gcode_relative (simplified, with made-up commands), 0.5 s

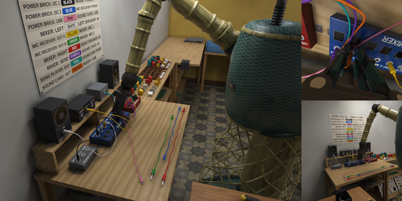R 753 -261 88, 35 -16 -92, 40 91 -1, 21. Base. Camera 736 912 762, -14 -87 -46, -99 15 2

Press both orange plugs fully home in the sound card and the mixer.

G91 G1 X-10.3 Y4.3 Z24.9 A0.2 B0.5 C0.0 S33.9
